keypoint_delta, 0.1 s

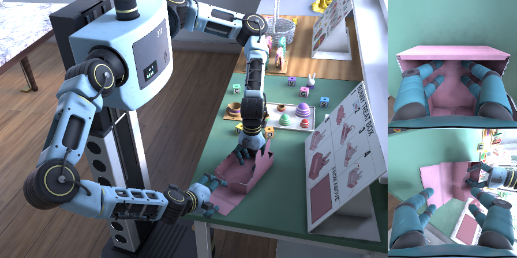R 4 849 798, 51 53 67, 32 -84 43, 66, tips 19 -41 131, 19 41 131, -19 41 131, -19 -41 131. L 136 892 981, 0 100 0, 79 0 -61, 32, tips 19 24 131, 19 -24 131, -19 -24 131, -19 24 131. Base. Camera 1648, -4 60 80, 100 7 0

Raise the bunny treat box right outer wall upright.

R498509488501497501499505498t500500500i500500500m500501500r500500500 L499510501504501497496501503t500502501i500499501m500497502r500501500 B500500500
